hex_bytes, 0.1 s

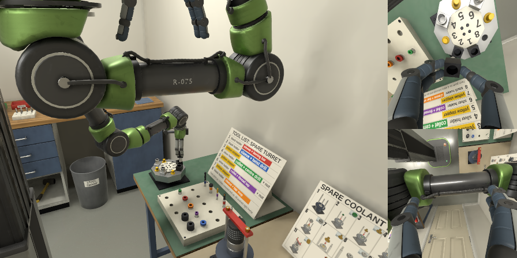R -52 23 496, 0 100 0, 90 0 44, 126, tips 0 -75 146, 12 74 147, -12 74 147. L -69 654 1226, 0 100 -2, 8 2 100, 25, tips 0 21 145, 12 -21 146, -12 -21 147. Base. Camera 1639, 0 39 92, 100 0 0

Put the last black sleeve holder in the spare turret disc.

8008008008008008000008008008008008008008008008008A88D784680A80A897EAB800800800800800800800800800800800800
